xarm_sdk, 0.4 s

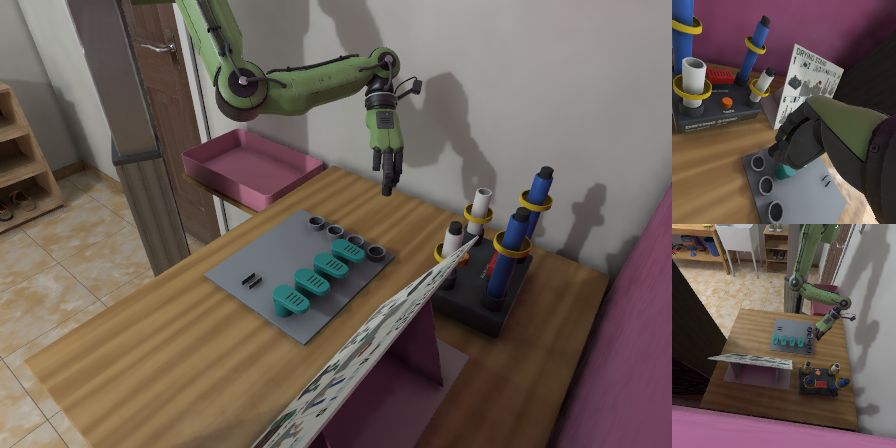R 371 -506 198, -3 -6 -100, -34 -94 7, 13, tips 15 32 124, 24 60 126, 6 60 126, -10 42 56. Base. Camera -30 -1159 662, 31 73 -61, 92 -39 0
arm.set_servo_cartesian([370.6, -505.6, 197.6, 176.1, 0.4, -19.9])
arm.set_gripper_position(115)
arm.move_thumb(14.9, 32.0, 124.3)
arm.move_index(23.9, 59.7, 125.7)
arm.move_middle(6.5, 60.3, 125.6)
arm.move_ring(-9.9, 42.2, 55.7)
base.move(0.0, 0.0, 0.0)

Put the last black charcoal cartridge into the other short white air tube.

arm.set_servo_cartesian([436.2, -546.4, 237.4, 180.0, 5.8, -13.0])
arm.set_gripper_position(5)
arm.move_thumb(16.3, 50.0, 118.7)
arm.move_index(21.9, 49.9, 122.5)
arm.move_middle(5.9, 51.5, 121.8)
arm.move_ring(-9.9, 42.3, 55.6)
